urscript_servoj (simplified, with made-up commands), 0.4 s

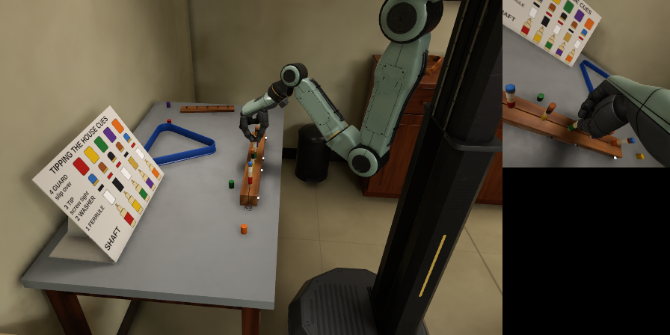R joints 35 -2 132 14 -95 -18, 458 -185 140, 0 1 -100, 98 -20 0, 2, tips 20 42 149, 29 60 148, 9 66 150, -13 49 75. Torso joints 693. Base. Camera 389 950 767, 6 -83 -55, -100 -7 1
servoj([0.6182, -0.0301, 2.2986, 0.2528, -1.6665, -0.3154])
rq_move(250)
set_thumb([0.020, 0.042, 0.149])
set_index([0.029, 0.060, 0.148])
set_middle([0.009, 0.066, 0.150])
set_ring([-0.013, 0.049, 0.075])
set_torso([0.693])
set_base([0.000, 0.000, 0.0000])

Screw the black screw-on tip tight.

servoj([0.4034, -0.0590, 2.3262, -0.2063, -1.6456, 0.2739])
rq_move(255)
set_thumb([0.021, 0.061, 0.142])
set_index([0.029, 0.057, 0.146])
set_middle([0.007, 0.055, 0.145])
set_ring([-0.013, 0.050, 0.070])
set_base([0.000, 0.000, 0.0006])
